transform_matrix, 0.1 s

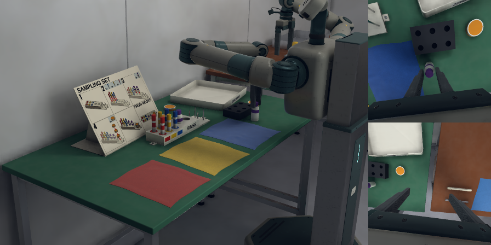R 419 -430 258, 0 0 -100, 0 -100 0, 128. L 342 -36 86, -1 0 -100, 0 -100 0, 39. Base. Camera -820 2006 899, 57 -73 -36, -79 -62 1
right matrix: 1.000 0.001 0.002 0.419 0.001 -1.000 0.001 -0.430 0.002 -0.001 -1.000 0.258; gripper: 0.128
left matrix: 1.000 -0.003 -0.007 0.342 -0.003 -1.000 0.002 -0.036 -0.007 -0.002 -1.000 0.086; gripper: 0.039
base: 0.000 0.000 0.000

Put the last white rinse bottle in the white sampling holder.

left matrix: 1.000 -0.003 -0.006 0.342 -0.003 -1.000 0.001 -0.036 -0.006 -0.001 -1.000 0.086; gripper: 0.033
